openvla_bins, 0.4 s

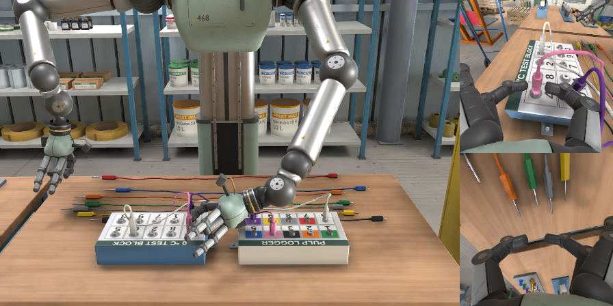R -496 81 1380, -7 94 33, -17 31 -94, 24, tips 0 -22 129, 23 103 129, 0 20 131, -23 103 129. L -99 172 1126, -93 35 7, -6 -36 93, 25, tips 0 22 129, 23 -102 129, 0 -20 131, -23 -102 129. Base. Camera 671, -2 -92 -38

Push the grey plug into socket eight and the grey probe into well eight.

150 140 110 126 111 124 49 128 128 128 128 128 128 128 128 128 128 128 128 128 128 128 128 128 128 51 128 128 128 128 128 128 128 128 128 128 128 128 128 128 128
